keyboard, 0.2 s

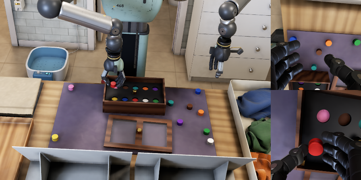R -41 1190 1441, 0 100 1, 98 -1 22, 23, tips 0 -21 146, 23 18 147, 0 19 147, -23 18 147. L 439 1081 1420, 0 100 1, -2 1 -100, 43, tips 0 24 145, 23 -35 147, 0 -36 146, -23 -30 146. Base. Camera 1314, 4 65 76, 100 -6 0

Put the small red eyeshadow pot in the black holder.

R> d50 f2 s19 x15
